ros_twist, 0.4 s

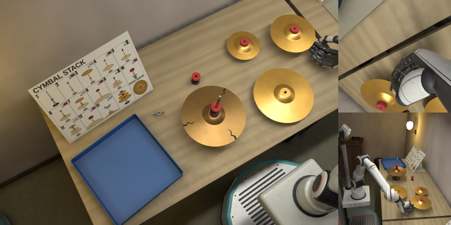R 568 -408 85, 94 28 -21, -19 -10 -98, 12, tips 29 75 161, 29 110 179, 5 106 179, -18 104 173, -39 106 155. Camera 253 585 1335, 29 -20 -94, -55 -83 0

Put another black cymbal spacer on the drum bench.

twist: {linear: {x: -0.074, y: -0.021, z: 0.072}, angular: {x: 0.00, y: 0.00, z: 0.00}}
gripper: {position: 0.041}
thumb: {thumb_x: -0.011, thumb_y: -0.053, thumb_z: 0.019}
index: {index_x: 0.002, index_y: -0.021, index_z: 0.000}
middle: {middle_x: 0.000, middle_y: -0.015, middle_z: 0.000}
ring: {ring_x: 0.000, ring_y: -0.010, ring_z: -0.001}
little: {little_x: -0.002, little_y: -0.006, little_z: 0.000}
